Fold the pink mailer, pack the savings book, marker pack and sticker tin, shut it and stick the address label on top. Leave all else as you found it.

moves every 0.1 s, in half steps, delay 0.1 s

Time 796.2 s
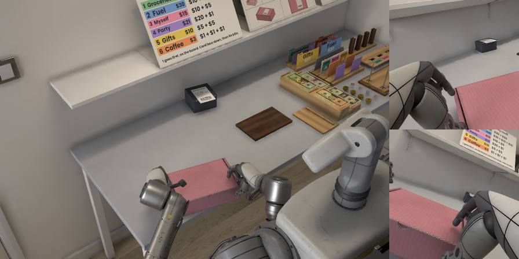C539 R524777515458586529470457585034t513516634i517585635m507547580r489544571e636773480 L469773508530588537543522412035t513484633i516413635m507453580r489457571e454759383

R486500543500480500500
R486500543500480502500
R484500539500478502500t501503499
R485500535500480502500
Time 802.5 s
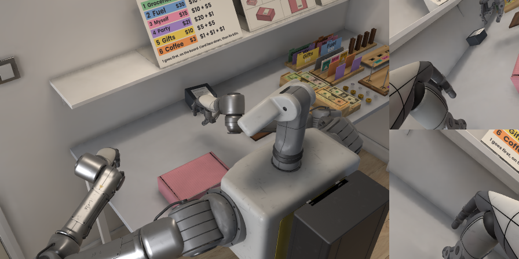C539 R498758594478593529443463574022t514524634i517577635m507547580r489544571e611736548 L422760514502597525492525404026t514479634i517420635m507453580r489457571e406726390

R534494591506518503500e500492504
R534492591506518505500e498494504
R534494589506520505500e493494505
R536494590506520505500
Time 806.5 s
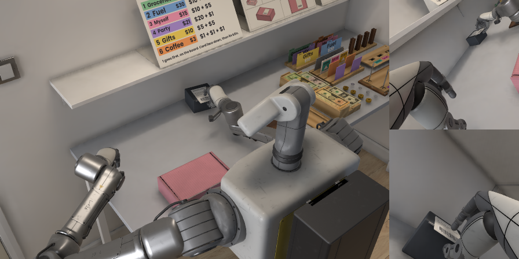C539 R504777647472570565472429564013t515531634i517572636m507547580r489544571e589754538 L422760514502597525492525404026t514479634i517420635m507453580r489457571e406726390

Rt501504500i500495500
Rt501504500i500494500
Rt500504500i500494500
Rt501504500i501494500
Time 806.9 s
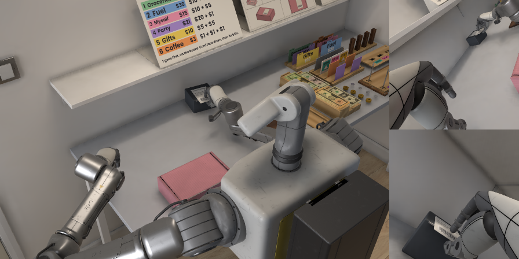C539 R504777647472570565472429564006t516535634i517566636m507547580r489544571e589754538 L422760514502597525492525404026t514479634i517420635m507453580r489457571e406726390

Rt501504500i501494500
Rt501504500i501494500
Rt501504500i500499499
Rt501505500
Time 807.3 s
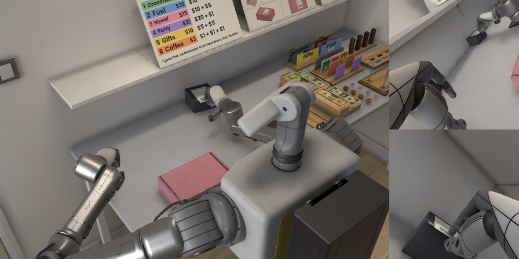C539 R505777646472570565472429564000t516538635i517562637m507547580r489544571e589754538 L422760514502597525492525404026t514479634i517420635m507453580r489457571e406726390

Rt500503499i500494498
Rt500506498i501489498m500500498r500500498
Rt501508497i502486497m500500496r500500497
Rt501507498i502490497r500500497
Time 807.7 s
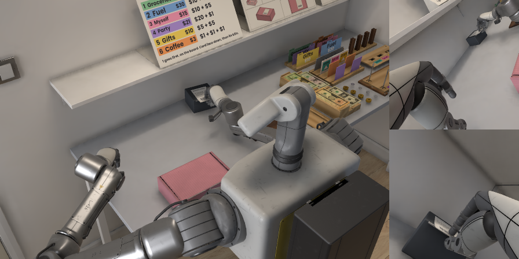C539 R505777646471570565472429564000t517539634i517560636m507547579r489544570e589754538 L422760514502597525492525404026t514479634i517420635m507453580r489457571e406726390

Rt500506498m500500497r500500497
Rt500505498m500500497r500500497
Rt500505498m500500497r500500497
Rt500505498i502489496m500500497r500501497
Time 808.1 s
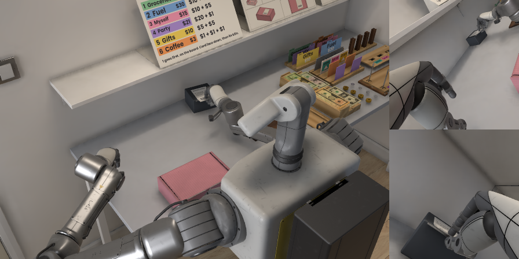C539 R505777647471570566472428564000t517541633i518560636m507547575r489544566e589754538 L422760514502597525492525404026t514479634i517420635m507453580r489457571e406727390

R502498496t500505499m500500497r500501497
R503492494498500500500t499505499m500500497r500501497
R503486492t500505499i501490497m500500497r500501497
R505476490t500504499i501489497m500500497
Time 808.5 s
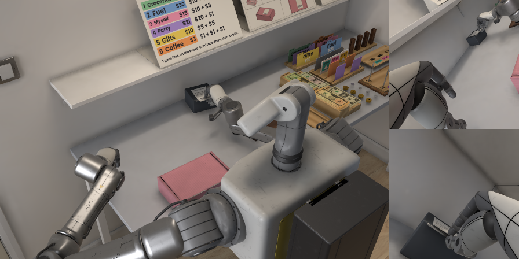C539 R505775646471570565472429565000t517542634i519558635m507547571r489545562e590754538 L422760514502597525492525403026t514479634i517420635m507453580r489457571e406727390

R507464485t500505498i501491497m500501498r500501498
R508456483t500505498m500501498r500501499
R508450481t500505498i501495498e529480515
R510442479t500506498
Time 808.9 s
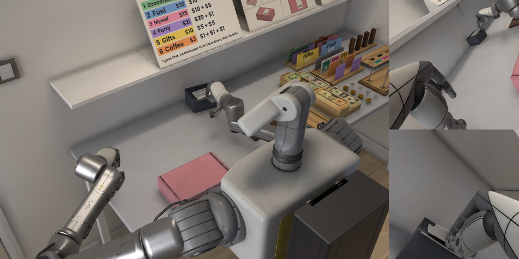C539 R506768644471570565472429565000t517542633i519555635m507548568r489546560e596752539 L422760514502597525492525404026t514479634i517420635m507453580r489457571e406726390

R515434473t500506498
R515434469t500506498
R518430459t500506498i500495498
R523426446t500506498e551472511
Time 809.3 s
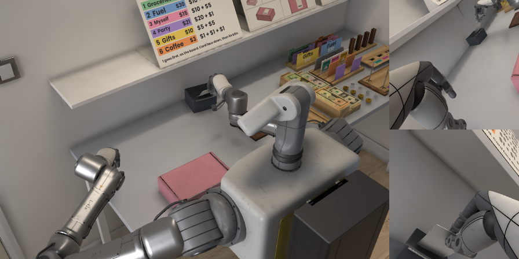C539 R508755638471570565472429565000t517542633i519555635m507548568r489546560e605747542 L422760514502597525492525404026t514479634i517420635m507453580r489457571e406726390

R523440450t500506498e543476510
R515470471t500506498e520488504
R505492492498500498500t500506498e500498502
R500498500t500506498e494500501
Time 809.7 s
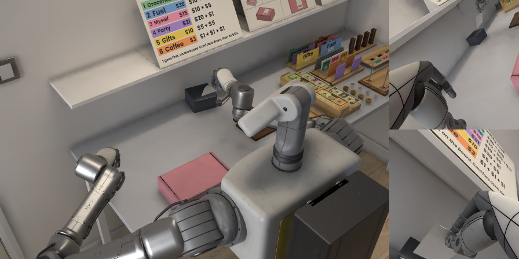C539 R512746630472571565472429565000t517543633i518555635m507548568r489546560e611744542 L422759514502597525492525404026t514479634i517420635m507453580r489457571e406726390

Rt500506498e496500502
Rt500506498
Rt500506498 B496500500
Rt500506498 B485499500
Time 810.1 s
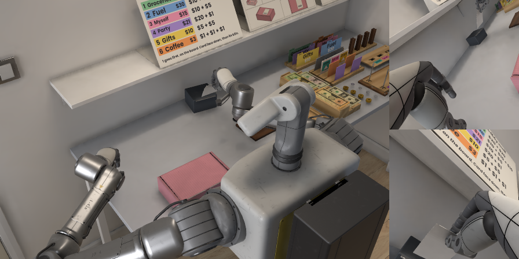C539 R512746630472571565471430565000t517543633i518555635m507548568r489546560e612744542 L422760514502597525492525404026t514479634i517420635m507453580r489457571e406726390

Rt500506498 B470498500
Rt500506498 B456497500
Rt500506498 B447496500
Rt500506498 B444496500
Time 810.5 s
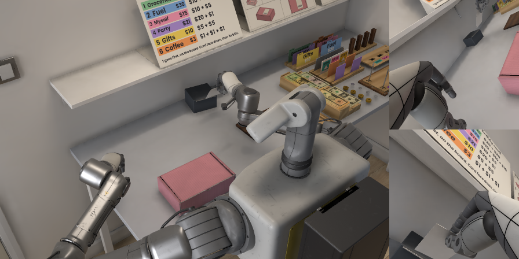C539 R521746619472571564471430565000t517543633i518555635m507548568r489546560e623744529 L431760503502597525492525403026t514479634i517420635m507453580r489457571e417726376

Rt500506498 B447496500
Rt500506498 B456497500
Rt500506498 B469498500
Rt500506498 B486499499
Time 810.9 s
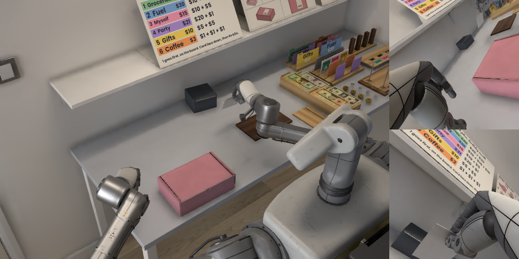C539 R535745603472571565472429565000t517543633i518555635m507548568r489546560e634744515 L445759487502597525492525404026t514479634i517420635m507453580r489457571e429727363

Rt500506498 B497494494
Rt500506498 B501485486
Rt500506498 B500481482
Rt500506498 B500487488
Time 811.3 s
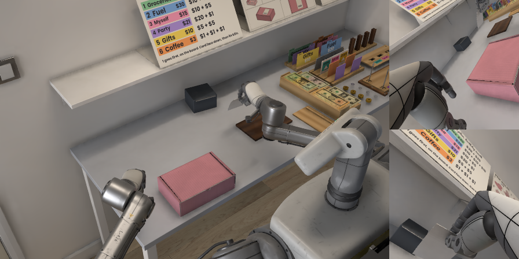C539 R545747607475571565473430566000t517543633i518555635m507548568r489546560e643744515 L452760493503597525489525404026t514479634i517420635m507453580r489457571e432727370

Rt500506498
Rt500506498
Rt500506498
R498500500500500500500t500506498
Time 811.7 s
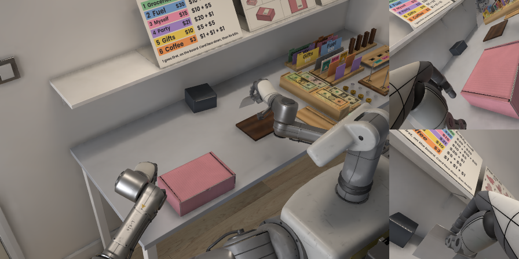C539 R549746607474571566474430566000t517543633i518555635m507548568r489546560e645744516 L455760494503597525488525404026t514479634i517420635m507453580r489457571e433726371

Rt499506498
Rt499506498
Rt499506498
Rt499506498
